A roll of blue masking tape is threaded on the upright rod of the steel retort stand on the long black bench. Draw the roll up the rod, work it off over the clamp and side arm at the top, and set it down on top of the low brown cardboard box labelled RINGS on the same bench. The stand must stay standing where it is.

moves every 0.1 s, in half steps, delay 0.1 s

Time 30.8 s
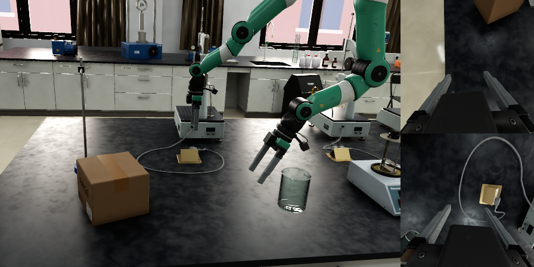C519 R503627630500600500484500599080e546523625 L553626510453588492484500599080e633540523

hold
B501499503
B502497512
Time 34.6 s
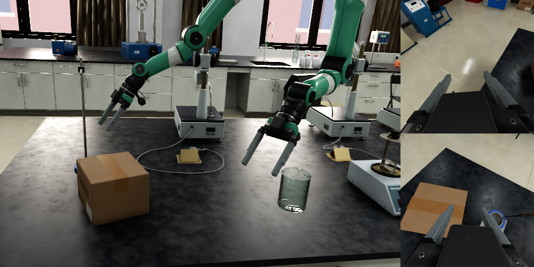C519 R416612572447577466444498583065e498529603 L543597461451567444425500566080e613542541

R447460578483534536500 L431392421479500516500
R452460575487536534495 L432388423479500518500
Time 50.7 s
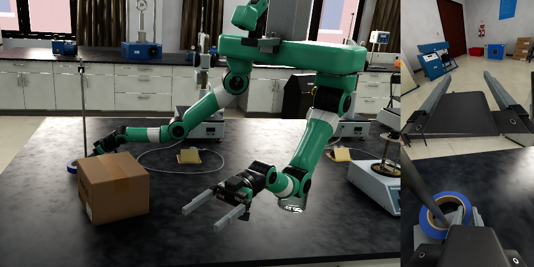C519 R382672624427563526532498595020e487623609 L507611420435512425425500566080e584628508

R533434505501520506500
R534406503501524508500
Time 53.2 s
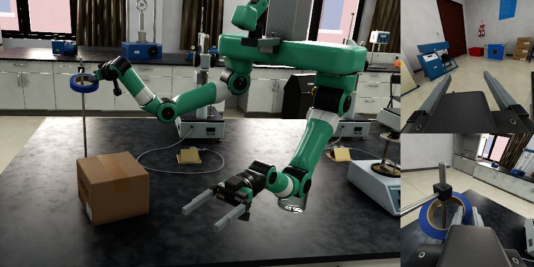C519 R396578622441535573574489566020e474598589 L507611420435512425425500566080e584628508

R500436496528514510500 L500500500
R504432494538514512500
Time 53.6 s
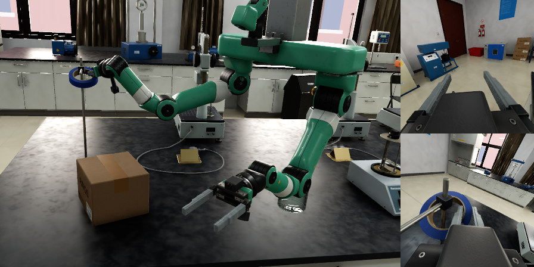C519 R396569622445520581580483558020e474594585 L507611420435512425425500566080e584628508

R505454481549506513500
R502458480549504513500
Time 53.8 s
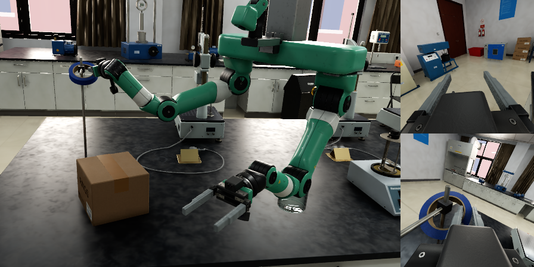C519 R396566621446511583581480555020e474595584 L507611420435512425425500566080e584628508

R499464483548504514500
R497468484543504514500
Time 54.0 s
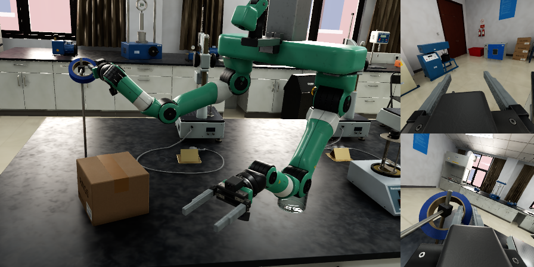C519 R396562619447498585583476551020e476597584 L507611420435512425425500566080e584628508

R497474484539504514500
R498478481534502513500
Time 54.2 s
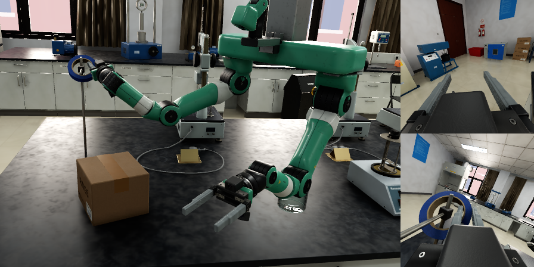C519 R396560618448485584584473547020e476599584 L507611420435512425425500566080e584628508

R502482480533502510500
R503486481532502508500
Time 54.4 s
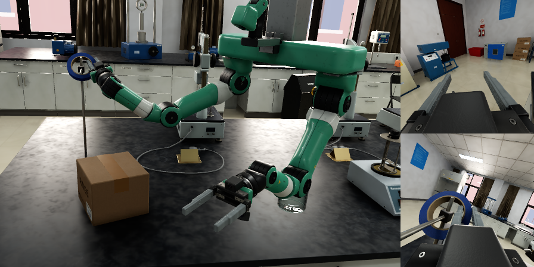C519 R396558617450475583586471543020e477601584 L507611420435512425425500566080e584628508

R505488481530504504500
R502488480532504504500
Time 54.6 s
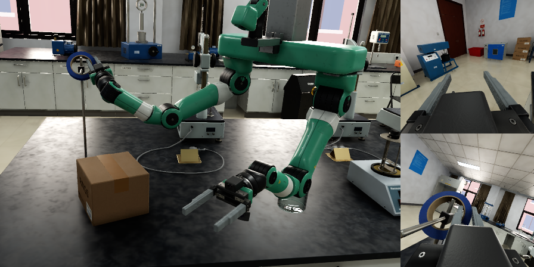C519 R397556615451465580587469539020e478603584 L507611420435512425425500566080e584628508

R503490477529502502500
R504490474529502502500
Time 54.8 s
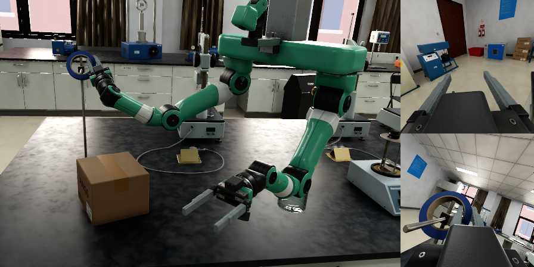C519 R397556613452460578587467536020e478603585 L507611420435512425425500566080e584628508

R504492474528500503500
R503494472529500501500
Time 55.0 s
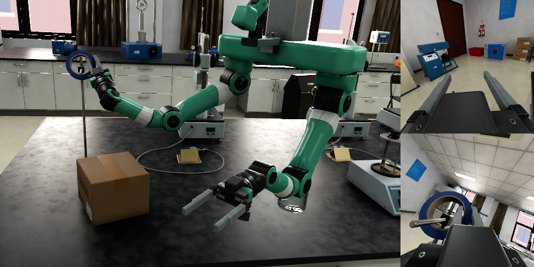C519 R397555611453453575588465533020e479605585 L507611420435512425425500566080e584628508

R504498470522498501500
R506504465514498498500
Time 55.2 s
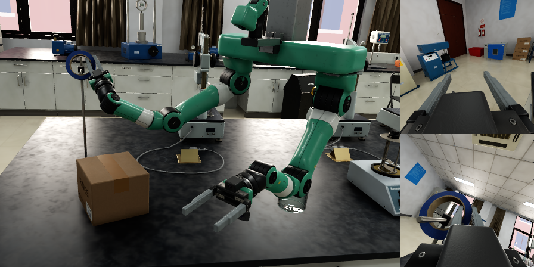C519 R397554609453447571588463530020e479606585 L507611420435512425425500566080e584628508

R511514450503496497500
R516518436489494494500
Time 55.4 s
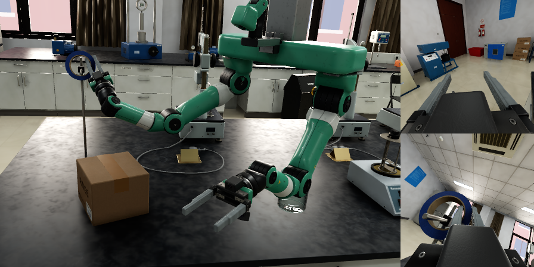C519 R398554607453444568588461529020e480608585 L507611420435512425425500566080e584628508

R520524421477492492500
R526526410469492489500
